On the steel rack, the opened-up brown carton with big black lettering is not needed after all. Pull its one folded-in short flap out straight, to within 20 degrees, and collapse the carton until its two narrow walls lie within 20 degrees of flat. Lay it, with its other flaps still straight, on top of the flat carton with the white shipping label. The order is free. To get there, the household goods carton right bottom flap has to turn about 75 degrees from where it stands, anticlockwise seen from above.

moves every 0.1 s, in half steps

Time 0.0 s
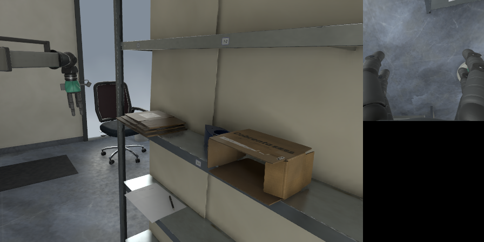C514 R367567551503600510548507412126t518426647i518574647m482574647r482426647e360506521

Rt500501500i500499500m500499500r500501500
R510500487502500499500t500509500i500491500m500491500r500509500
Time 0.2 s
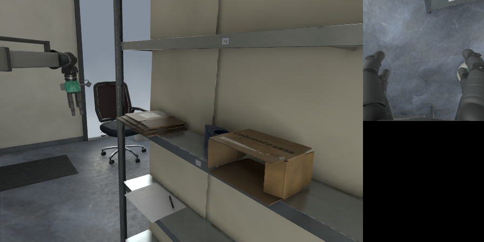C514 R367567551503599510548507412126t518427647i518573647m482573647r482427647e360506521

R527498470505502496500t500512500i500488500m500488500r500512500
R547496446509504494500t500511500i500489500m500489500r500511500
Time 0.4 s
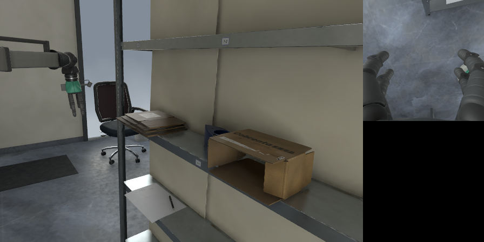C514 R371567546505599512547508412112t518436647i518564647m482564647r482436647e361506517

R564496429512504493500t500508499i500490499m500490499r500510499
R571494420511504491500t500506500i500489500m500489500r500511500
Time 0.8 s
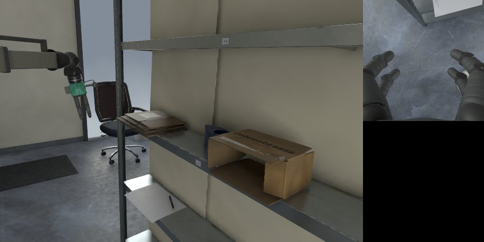C514 R387566529512597521545513412092t518444647i518552647m482552647r482448647e371506496

R572492422513506488500t500507500i500489500m500489500r500511500
R573490419511506489500t500508500i500489500m500489500r500511500
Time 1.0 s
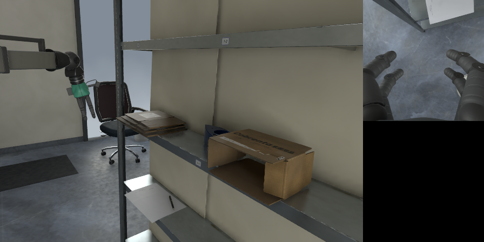C514 R395565521516595525544516411081t518448647i518545647m482545647r482455647e375506485

R571490420510506487500t500508500i500495500m500495500r500505500
R571490420510506487500t500509500i500495500m500495500r500505500
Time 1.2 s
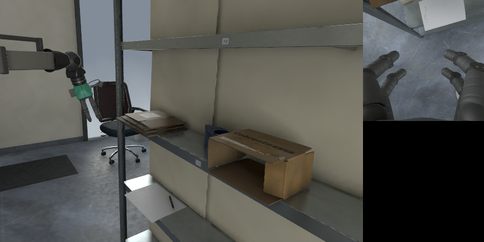C514 R403564512521594528542517411072t518453647i518541647m482541647r482459647e379506474

R572488422510506487500t500509500r500503500
R574488421509506485500t500498500i500497500m500497500r500503500
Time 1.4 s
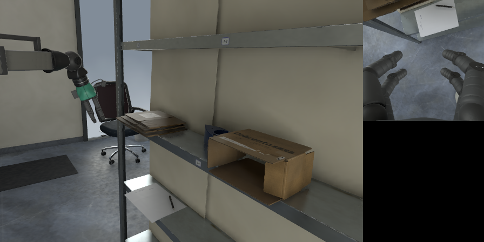C514 R412562503526591531541519411065t518459647i518539647m482539647r482461647e383506464

R571486420507508486500t500504500i500488499m500488499r500512499
R569486420507508486500t500502500i500498500m500498500r500502500
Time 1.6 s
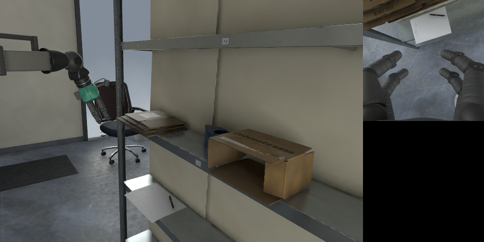C514 R420561494531589533540520410061t518458647i518534647m482534647r482466647e387506455

R572486422507508486500t500510499i500491499m500491499r500509499
R572484422507508484500t500503500i500505500m500505500r500495500
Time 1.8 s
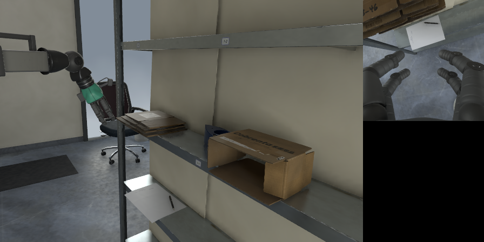C514 R428559486537586535538520410054t518463646i518532646m482532646r482468646e390506446

R570482422507508484500
R570482422507508484500
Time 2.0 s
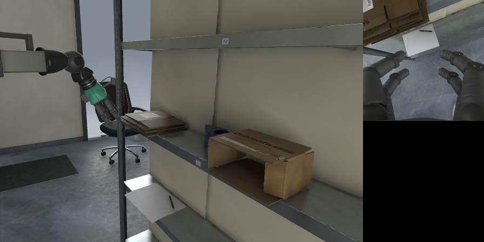C514 R436557477543583536537521409058t518463647i518536646m482536646r482464646e394506437

R572482422505508485500
R572482422504508483500
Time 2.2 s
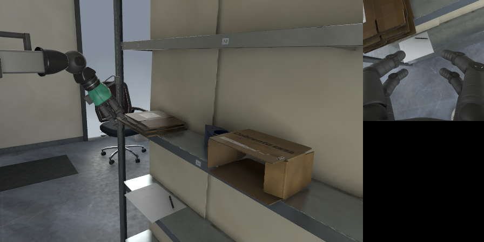C514 R444555468548580536535520409059t518462647i518538646m482538646r482462646e397506429

R570480422504508483500
R570480422504508483500
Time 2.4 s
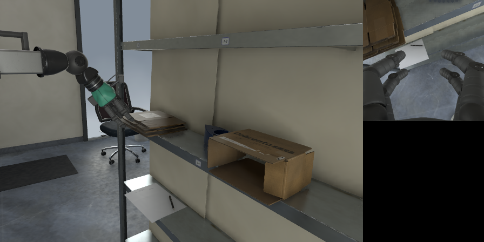C514 R452553460554576536534520408059t518462647i518538646m482538646r482462646e400506421

R570480422504510483500
R571478424502510484500
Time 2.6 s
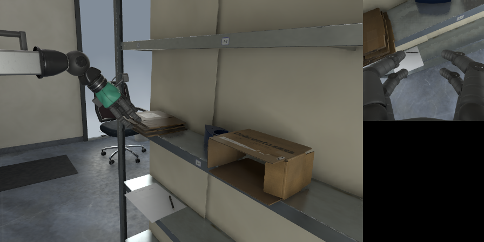C514 R460551451560572535532519407059t518462647i518538646m482538646r482462646e404506414

R571478424502510484500
R570478422501510482500
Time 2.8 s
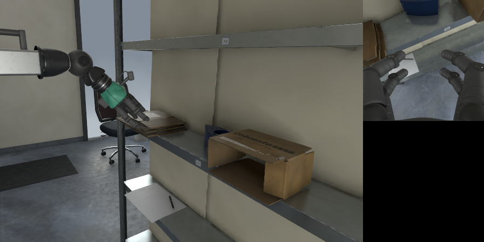C514 R468548443565568534529518406060t518462647i518538646m482538646r482462646e408506408

R570478422500508483500
R571476424500508483500
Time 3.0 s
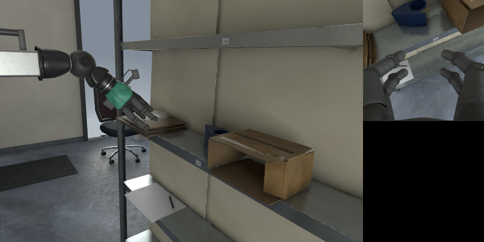C514 R476545434570564532528517405060t518462647i518538646m482538646r482462646e411506402

R571474424500510483500
R570476422500510483500
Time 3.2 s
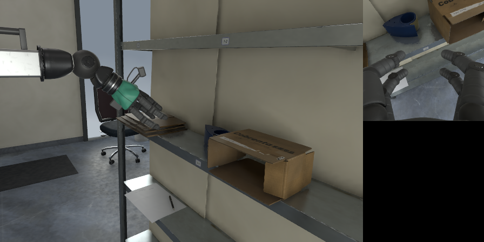C514 R484543426575559529526515404060t518462647i518538646m482538646r482462646e416506396

R571476424500510483500
R571474424498508484500
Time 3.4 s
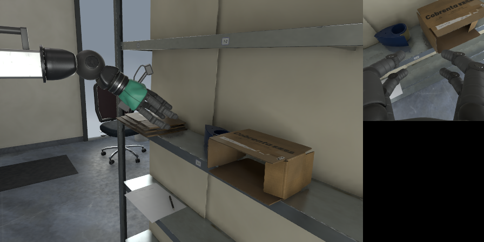C514 R492540417579555527523513404060t518462647i518538646m482538646r482462646e420506390

R571474424497508482500
R571474424498508484500
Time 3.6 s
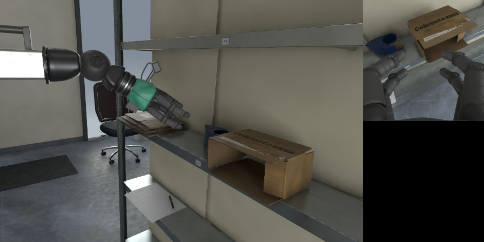C514 R500537409583550524522511403060t518462647i518538646m482538646r482462646e425506384

R569474425496508484500
R569472425495508483500
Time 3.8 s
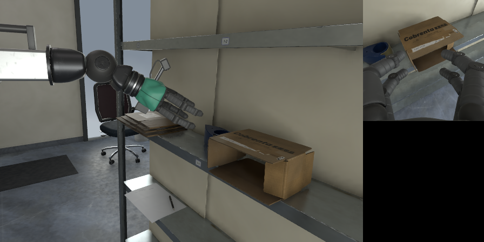C514 R508534400587545521519508402060t518462647i518538646m482538646r482462646e430506379

R569472425495508483500
R571472424495508483500
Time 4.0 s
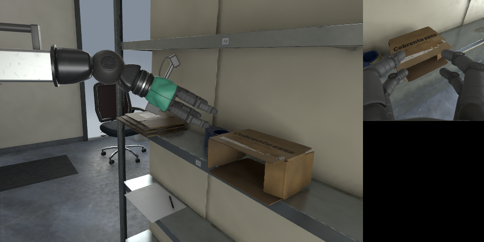C514 R516531392590540518517505402060t518462647i518538646m482538646r482462646e435506374

R571472424493508483500
R562476434495508487500
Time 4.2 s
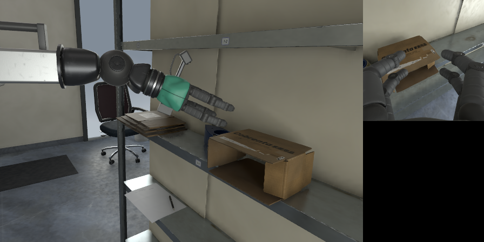C514 R522528385592536515515503401060t518462647i518538646m482538646r482462646e441506369

R546482449496506491500
R527488470497504493500
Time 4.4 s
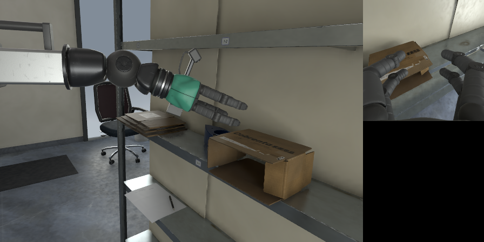C514 R528526379594533512513500401060t518462647i518538646m482538646r482462646e445506365

R510494487
hold
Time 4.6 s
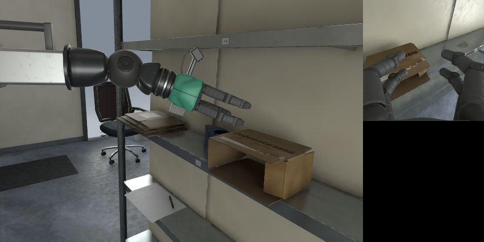C514 R528526378594532512512500401060t518462647i518538646m482538646r482462646e446506364

hold
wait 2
R500504500
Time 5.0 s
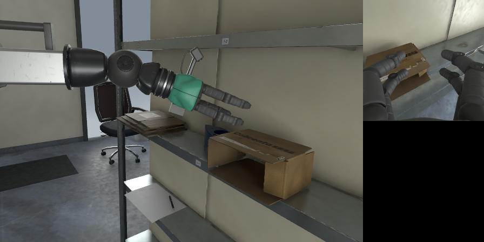C514 R528526378594532512512500401060t518462647i518538646m482538646r482462646e446506364

R500512500e500512500
R500522500e500522500
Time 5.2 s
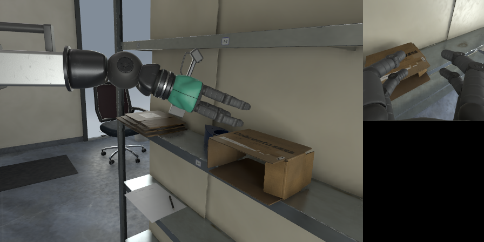C514 R528527378594532512512500401060t518462647i518538646m482538646r482462646e446507364

R500534500e500532500
R500544500e502540499
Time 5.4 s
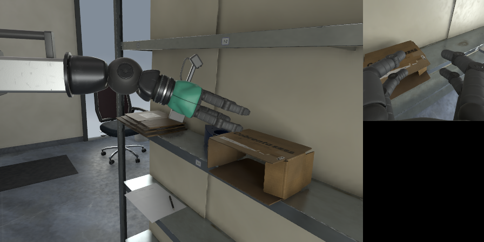C514 R528530378594532512512500401060t518462647i518538646m482538646r482462646e446511364

R500552500e502544499
R500556500e504544499
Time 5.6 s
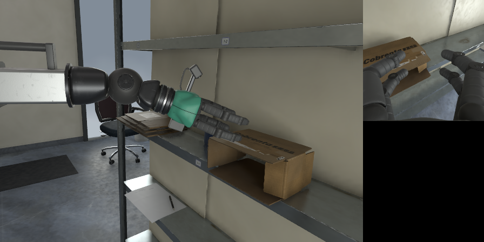C514 R528536378594532512512500401060t518462647i518538646m482538646r482462646e446516364

R500554500e502544499
R500552500e502544499
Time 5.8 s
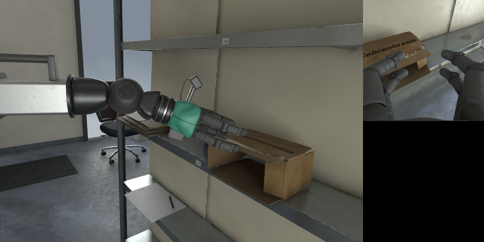C514 R528541378594533512512500401060t518462647i518538646m482538646r482462646e447521364

R500550500e502544499
R501548502e500544500
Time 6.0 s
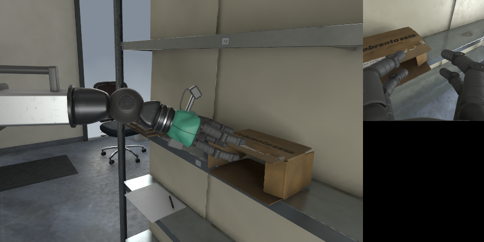C514 R528546378594533512512500401060t518462647i518538646m482538646r482462646e447526364

R501550502e502544499
R500550500e502544499
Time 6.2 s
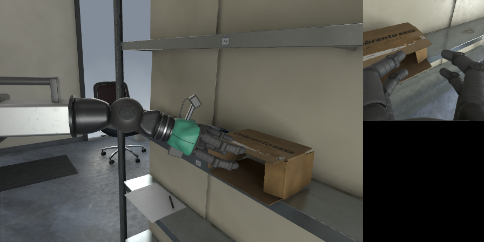C514 R528551378594533512512500401060t518462647i518538646m482538646r482462646e447531365

R500548500e499544498
R500548500e499544498
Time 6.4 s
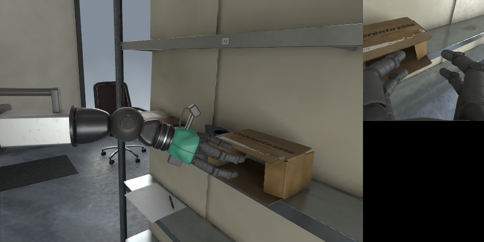C514 R528556378594533512512500401060t518462647i518538646m482538646r482462646e447536365

R500550500e499544498
R500550500e501544497
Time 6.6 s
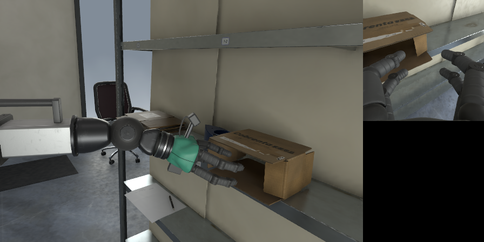C514 R528561378594533512512500401060t518462647i518538646m482538646r482462646e447541365

R500550500e499544498
R500548500e499544498
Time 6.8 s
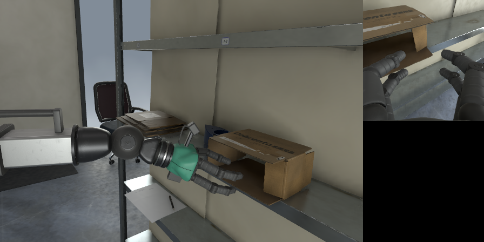C514 R528566378594533512512500401060t518462647i518538646m482538646r482462646e447546365

R500546500e499544498
R500538500e497544499
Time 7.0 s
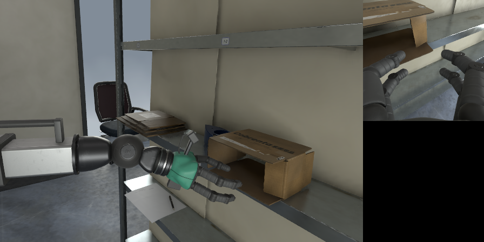C514 R528571378594533512512500401060t518462647i518538646m482538646r482462646e447551365

R500528500e497532499
R500514500e499516498
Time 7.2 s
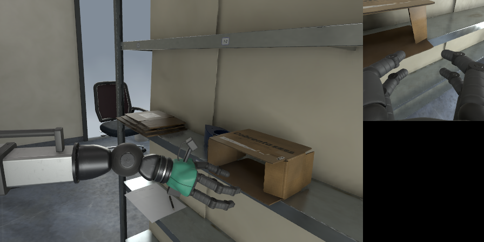C514 R528575378594532512512500401060t518462647i518538646m482538646r482462646e446555364

hold
hold
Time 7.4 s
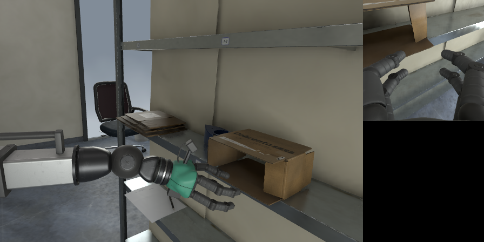C514 R528575378594532512512500401060t518462647i518538646m482538646r482462646e446556364

R517496504499500498500
R536492509500500496500t500501500i500498500m500498500r500502500
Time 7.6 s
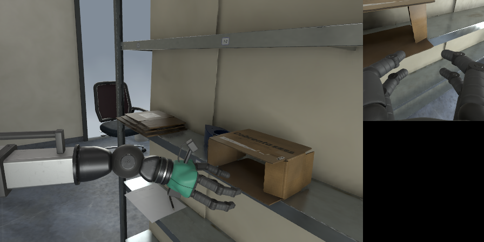C514 R530574378594531512512500401060t518462647i518538646m482538646r482462646e448555365

R555492513i500499500m500499500r500501500
R564494515501500497500
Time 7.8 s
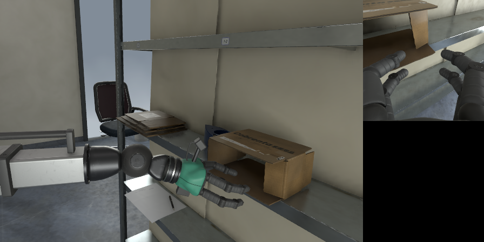C514 R535574380595530512512500401058t518463647i518537646m482537646r482463646e453555366

R571496517
R571498517t500501500i500499500m500499500r500501500
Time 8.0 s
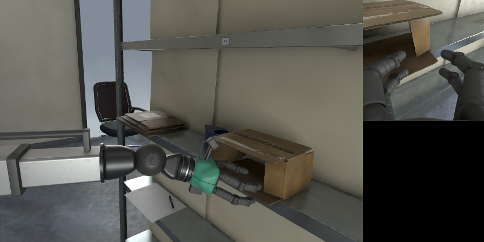C514 R543573381595529512512500401058t518463647i518537646m482537646r482463646e461555368

R568498514500498500500t500505499i500493499m500493499r500507499
R562498510t500503500i500497500m500497500r500503500
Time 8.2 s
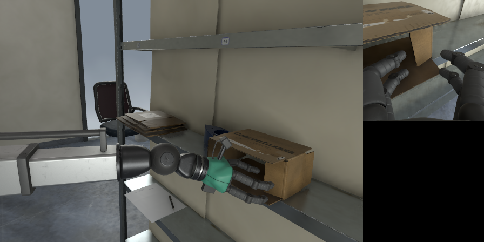C514 R551573383595529512513500401056t518464647i518536646m482536646r482464646e468555369

R550498501500500500500t500504500i500495500m500495500r500505500
R536500494t500508499i500490499m500490499r500510499
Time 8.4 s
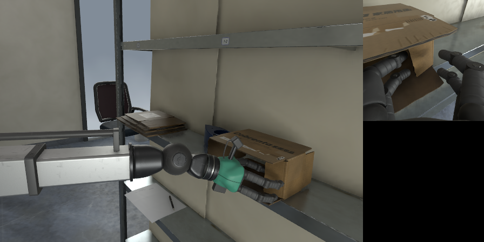C514 R557573383595529512513500401050t518467647i518533646m482533646r482467646e474555370

R526500490t500501500i500499500m500499500r500501500
R520500492t500506499i500492499m500492499r500508499
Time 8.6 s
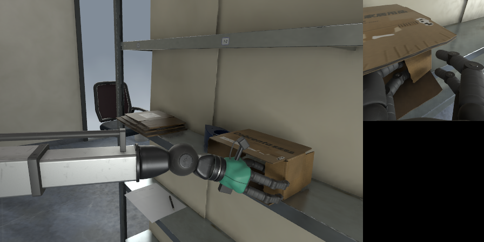C514 R560573382595529512513500401041t518471646i518528646m482528646r482472646e477555369

R516498496t500501501i500500501m500500501r500500501
R514498498500498500500t500504499i500494499m500494499r500506499
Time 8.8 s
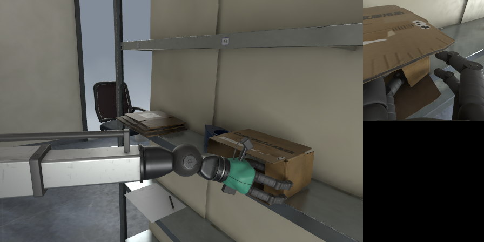C514 R562573382595529512513500401038t518472646i518526646m482526646r482474646e479555369

R515500500500494500500t500502501i500499501m500499501r500501501
R513500501500492500500t500503499i500496499m500496499r500504499
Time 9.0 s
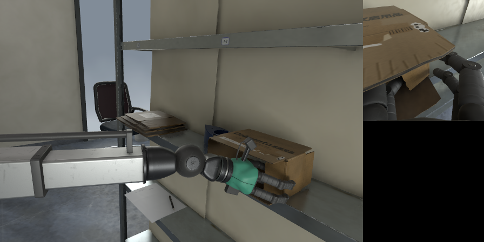C514 R563573382595529514515500401035t518474646i518525646m482525646r482475646e481555368

R512500502500490500500t500507499i500491498m500491498r500509498
R510500503500488500500t500504500i500496500m500496500r500504500
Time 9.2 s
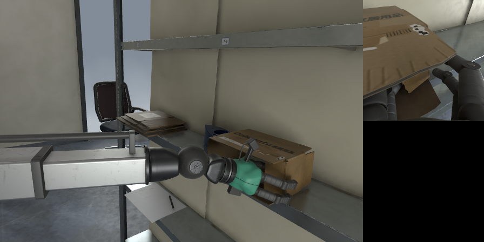C514 R565573382594529518518500402031t518476646i518522645m482522645r482478645e482555366

R511500500500488500500t500503501i500498501m500498501r500502501
R511500500500488500500t500502501i500499502m500499502r500501502
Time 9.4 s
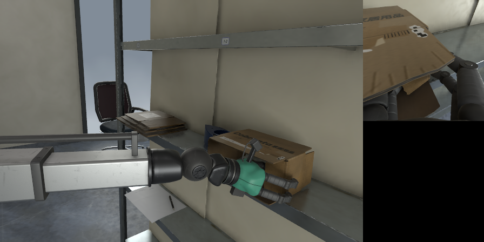C514 R566573383593529522523500403025t518479646i518520646m482520646r482480646e484555364

R508500499498486501500t500504501i500497501m500497501r500503501
R506500500498484501500t500502499i500497499m500497499r500503499
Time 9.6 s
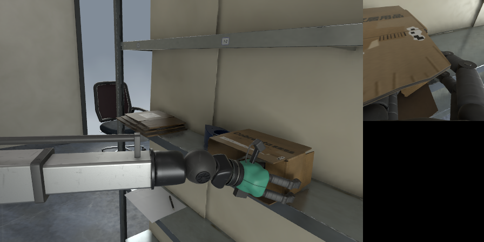C514 R567573383592529527528500404023t518480647i518519647m482519647r482481647e486555362

R506500500498482501500t500507498i500490497m500490497r500510497
R507500497497480499500t500512495i500483493m500483493r500517493
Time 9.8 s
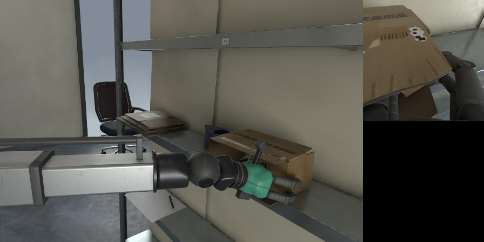C514 R567573383590529532534499406018t518482646i518516645m482517646r482484646e487555359

R505500496497476499500t500514495i500481493m500481493r500519493
R504500499497474499500m500483493r500513495
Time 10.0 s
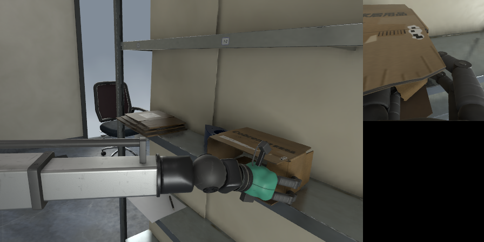C514 R568573382587529540542498409000t518490643i518507642m482509643r482494642e490555355

R504500500497474499500i500491497m500488495
R503498501499476498500t500506498r500508497
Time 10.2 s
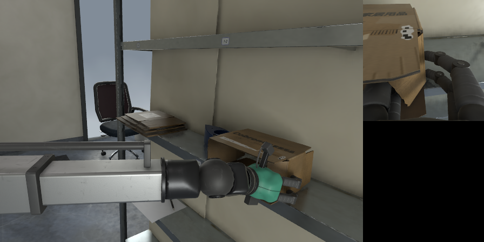C514 R568573383583529548551497414000t518491643i518506642m482508643r482494642e492555350

R500498500500484500500r500509496
R501500497500492500500m500490496
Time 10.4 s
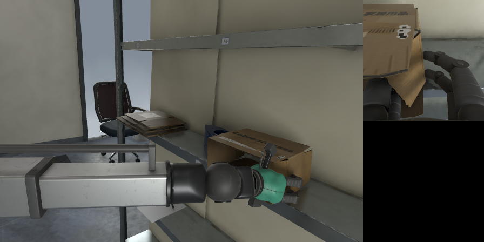C514 R568573383580528553556497417000t518491644i518505643m482508643r482493643e494555348

R500500500r500510496
hold
